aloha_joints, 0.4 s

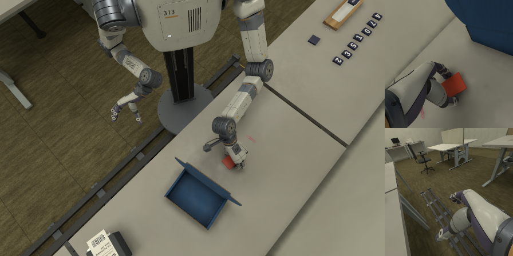R joints -30 16 -23 140 124 106 -41, 290 -317 115, 64 -27 -72, -39 -92 0, 96, tips 15 -12 123, 21 106 124, 4 106 125, -13 107 122, -28 104 102. L joints 30 15 -51 90 -3 -87 73, 562 90 20, 0 0 -100, -91 -42 0, 60, tips 15 -9 124, 23 -85 125, 7 -84 125, -10 -40 66, -22 -39 60. Torso joints 769. Base. Camera 712 -118 1013, -33 7 -94, 26 96 -2
[0.518, 0.255, -0.890, 1.571, -0.059, -1.521, 1.266, 0.63, 0.015, -0.009, 0.124, 0.023, -0.085, 0.125, 0.007, -0.084, 0.125, -0.010, -0.040, 0.066, -0.022, -0.039, 0.060, -0.530, 0.281, -0.400, 2.442, 2.167, 1.844, -0.709, 1.00, 0.015, -0.012, 0.123, 0.021, 0.106, 0.124, 0.004, 0.106, 0.125, -0.013, 0.107, 0.122, -0.028, 0.104, 0.102, 0.769, 0.000, 0.000, 0.000]

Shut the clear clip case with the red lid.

[0.515, 0.254, -0.891, 1.564, -0.061, -1.514, 1.268, 0.38, 0.015, -0.016, 0.124, 0.023, -0.077, 0.125, 0.006, -0.076, 0.126, -0.010, -0.040, 0.065, -0.021, -0.039, 0.060, -0.530, 0.282, -0.400, 2.442, 2.167, 1.844, -0.709, 1.00, 0.015, -0.012, 0.123, 0.021, 0.106, 0.124, 0.004, 0.106, 0.125, -0.013, 0.107, 0.122, -0.028, 0.104, 0.102, 0.769, 0.000, 0.000, 0.000]
